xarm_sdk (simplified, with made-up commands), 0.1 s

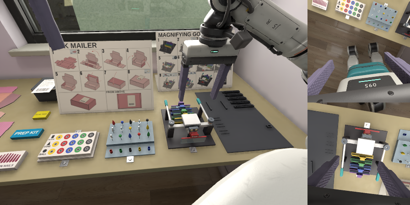R 355 -357 152, 1 -1 -100, 47 88 0, 97. L 304 27 386, 0 0 -100, 0 -100 0, 128. Base. Head -33 40. Camera 141 -47 416, 64 -42 -64, -55 -84 0
right.set_servo_cartesian([355.4, -357.4, 151.5, 179.9, 0.8, 151.8])
right.set_gripper_position(646)
left.set_servo_cartesian([303.5, 27.0, 386.0, 179.9, 0.0, 0.0])
left.set_gripper_position(850)
base.move(0.0, 0.0, 0.0)
head.move(-33.2, 40.1)

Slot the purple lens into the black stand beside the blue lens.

right.set_servo_cartesian([344.3, -353.4, 154.5, 180.0, 0.2, 151.8])
right.set_gripper_position(688)
left.set_servo_cartesian([303.8, 27.1, 385.9, 179.9, 0.0, 0.0])
base.move(-0.1, 0.1, 0.0)
head.move(-33.2, 40.0)
